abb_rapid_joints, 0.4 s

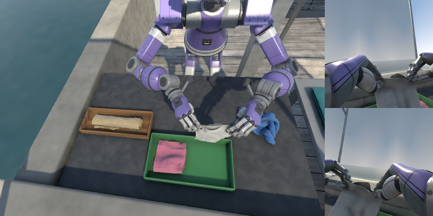R joints 72 38 -44 113 19 -39 67, 613 -32 1033, 48 61 -62, 79 0 61, 0, tips 14 40 125, 20 50 125, 5 52 126, -13 47 122. L joints 62 40 -29 111 40 -33 45, 614 86 1031, 46 -66 -59, -79 0 -61, 0, tips 16 -46 121, 22 -58 126, 4 -56 125, -13 -51 122. Torso joints 396. Base. Camera 909 -66 1647, -51 -16 -85, -14 98 -11
T_ROB_R: MoveAbsJ [72.2,38.1,-44.3,113.4,18.7,-39.0,67.3], vmax, fine, tool0;
T_ROB_R: g_MoveTo 0.0;
T_ROB_R: Set_thumb [14.0,39.9,124.9];
T_ROB_R: Set_index [20.3,49.5,125.4];
T_ROB_R: Set_middle [5.1,51.6,125.9];
T_ROB_R: Set_ring [-12.8,46.9,121.9];
T_ROB_L: MoveAbsJ [62.3,39.6,-29.1,111.5,39.9,-33.1,45.1], vmax, fine, tool0;
T_ROB_L: g_MoveTo 0.0;
T_ROB_L: Set_thumb [15.7,-45.9,121.5];
T_ROB_L: Set_index [21.6,-57.7,125.6];
T_ROB_L: Set_middle [4.1,-55.9,124.8];
T_ROB_L: Set_ring [-12.7,-51.5,121.6];
Set_torso [396.2];
Set_base [0.0,0.0,0.0];

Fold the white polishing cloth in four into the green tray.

T_ROB_R: MoveAbsJ [71.8,34.2,-44.9,103.8,14.8,-30.8,64.5], vmax, fine, tool0;
T_ROB_R: Set_thumb [19.0,71.5,109.9];
T_ROB_R: Set_index [18.7,32.0,116.6];
T_ROB_R: Set_middle [5.1,41.6,120.7];
T_ROB_R: Set_ring [-12.9,47.5,122.0];
T_ROB_L: MoveAbsJ [64.7,37.0,-33.0,101.6,40.8,-24.3,39.3], vmax, fine, tool0;
T_ROB_L: Set_thumb [18.2,-64.1,112.6];
T_ROB_L: Set_index [20.0,-40.5,118.5];
T_ROB_L: Set_middle [4.7,-49.2,121.5];
T_ROB_L: Set_ring [-12.7,-52.1,121.6];
